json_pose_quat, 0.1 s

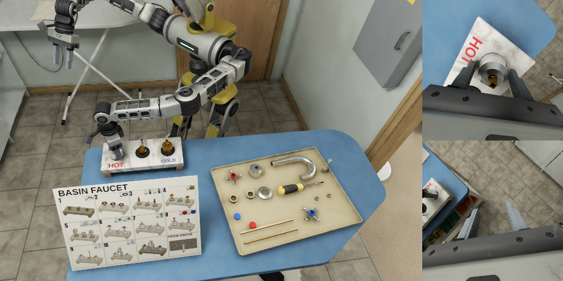R 498 -318 296, 46 12 -88, 24 -97 0, 52. L 564 25 88, 0 0 -100, -35 -94 0, 65. Base. Camera 922 748 1040, -52 -38 -76, -63 77 5
{"right": {"position": [0.498, -0.318, 0.296], "rotation": [0.032, -0.962, -0.117, -0.245], "gripper": 0.052}, "left": {"position": [0.564, 0.025, 0.088], "rotation": [0.002, -0.984, 0.177, 0.000], "gripper": 0.065}, "base": [0.000, 0.000, 0.000]}

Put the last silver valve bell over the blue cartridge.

{"right": {"position": [0.498, -0.319, 0.296]}, "left": {"position": [0.564, 0.025, 0.107]}}
